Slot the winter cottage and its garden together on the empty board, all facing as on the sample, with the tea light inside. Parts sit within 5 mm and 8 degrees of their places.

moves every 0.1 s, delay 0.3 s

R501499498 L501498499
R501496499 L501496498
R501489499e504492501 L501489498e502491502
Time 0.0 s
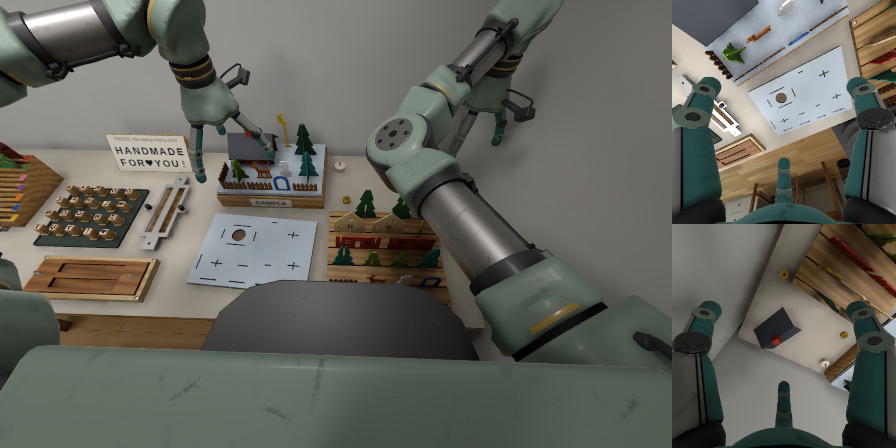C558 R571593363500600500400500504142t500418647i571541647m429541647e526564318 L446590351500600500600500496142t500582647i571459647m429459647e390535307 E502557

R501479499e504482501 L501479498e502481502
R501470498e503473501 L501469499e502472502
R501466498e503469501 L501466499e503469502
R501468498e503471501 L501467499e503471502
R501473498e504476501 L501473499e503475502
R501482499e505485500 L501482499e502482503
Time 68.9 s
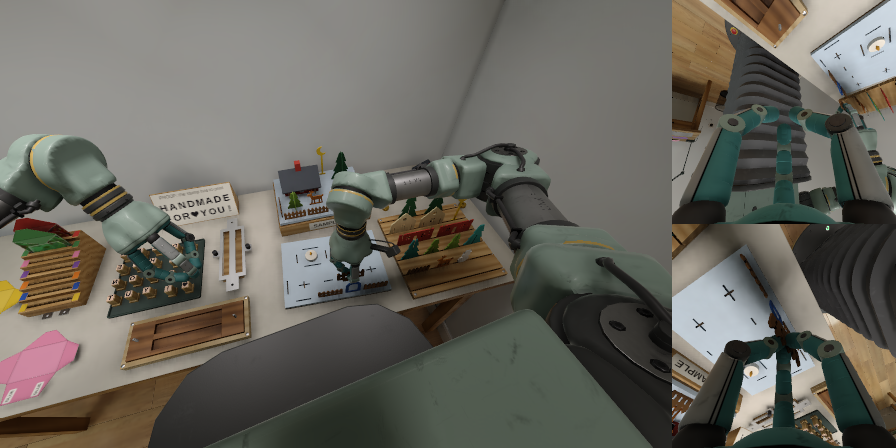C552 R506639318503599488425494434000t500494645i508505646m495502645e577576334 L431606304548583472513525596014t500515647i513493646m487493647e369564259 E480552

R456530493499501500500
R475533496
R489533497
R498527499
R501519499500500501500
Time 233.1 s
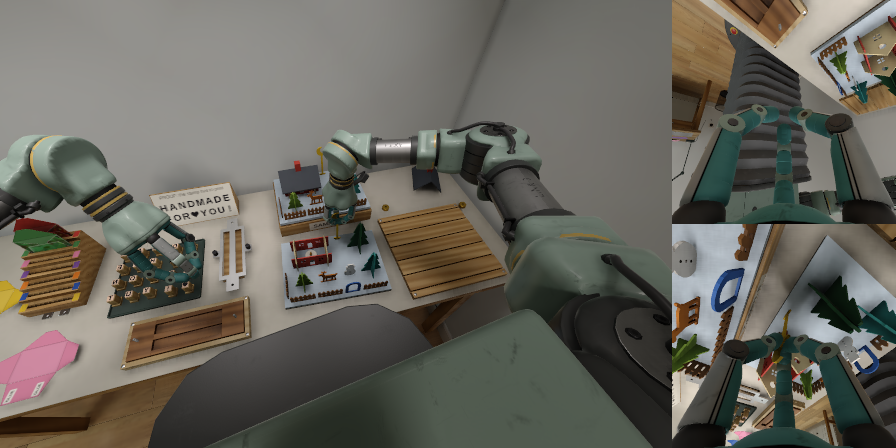C552 R502643363494600501521502402000t500491646i503504644m495503645e570568338 L431607304548583472513525596014t500515647i513493647m487493647e369565259 E480552

hold
R501499498
Rt500517490i484489487m519489486
R501500498t500506497i494496496m507496496
Rt500499500i501500500m499500500
Rt500498500i502501500m498501500
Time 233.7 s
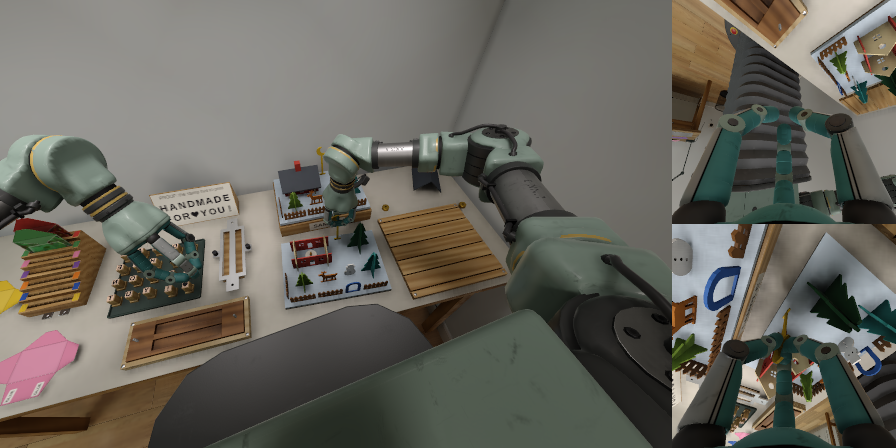C553 R502644362493600503520504402000t500491646i502504644m495503645e571569338 L431607304548583472513525596014t500515647i513493646m487493647e369565259 E480552

Rt500497500i502501500m497501500
Rt500497499i503502499m497501499
R501498499t500491499i509504501m492505500
R501490499t500493500i510504502m492505501
R502479499500501500500i509503502m493504501
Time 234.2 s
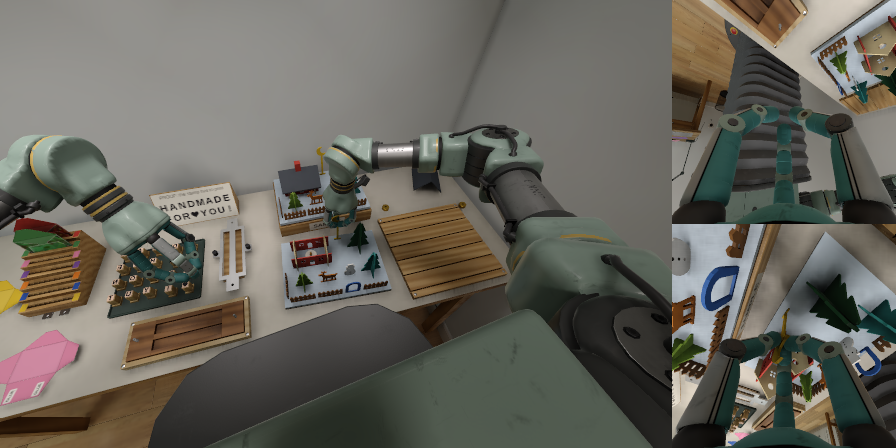C552 R502644362493600503520504402004t500487647i505506644m492505646e571569338 L431607304548583472513525596014t500515647i513493646m487493647e369565259 E480552

R508464500500503500500i506502502m496502501
R518454500500505499500
R535450501500508499500
R550452502499510499500t500496500i504502500m496502500
R563459504499511499500t500490500i509505500m491505500
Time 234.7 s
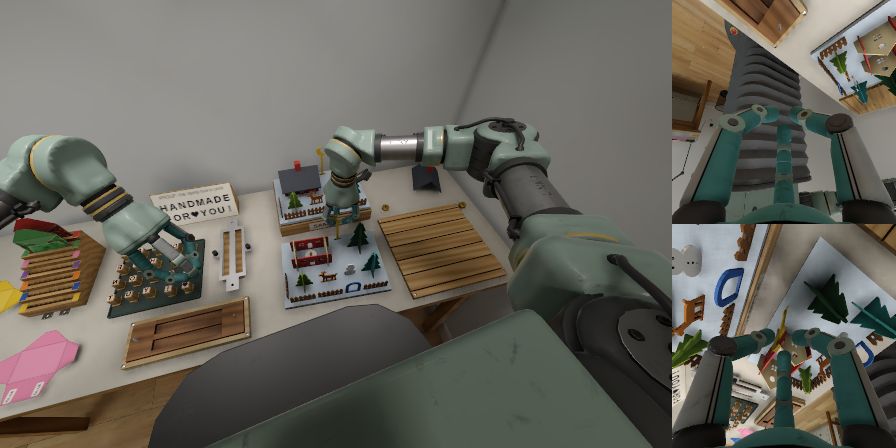C553 R503637362493600503518504402023t500480646i516510646m483510646e573566338 L431607304548583472513525596014t500515647i513493646m487493647e369565259 E480552

R571466504499512498500t500491500
R575474505499513498500
R577479505499514498500
R578485505498514498500
R579489504498514498500
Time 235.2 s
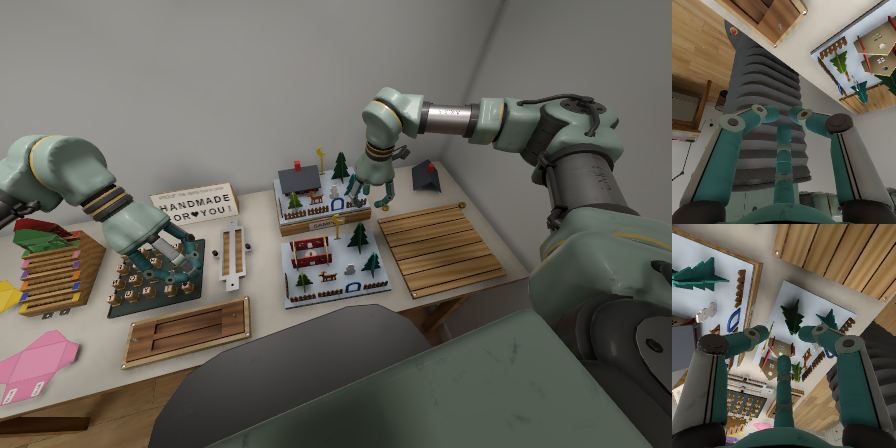C552 R525620363496600503504503400041t500471647i524515647m476514646e590555333 L431607304548583472513525596014t500515647i513493646m487493647e369565259 E480552

R580494504499514498500
R580498505499513499500
R579503505499513499500
R577508505499512499500
R569514504499511498500
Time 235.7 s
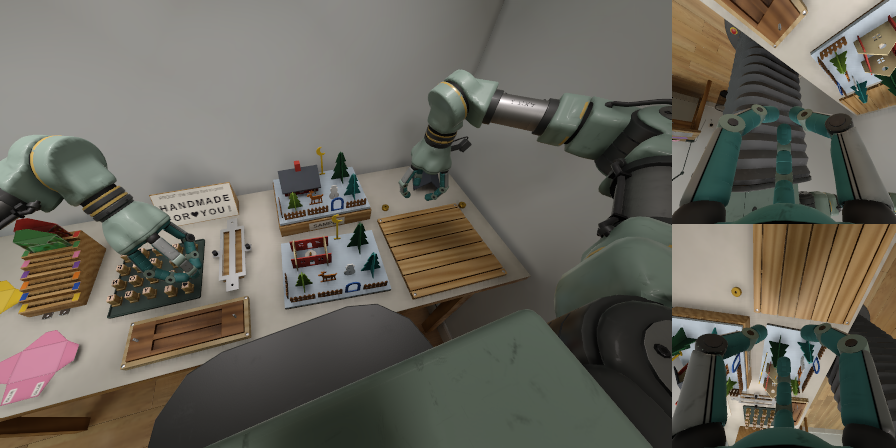C552 R554615365498600502486501401044t500470646i526515647m474515647e610551319 L431607304548583472513525596014t500515647i513493646m487493647e369565259 E480552

R559518503499509498500
R541520502500506499500
R525519500500504499500
R512513500
R504506499
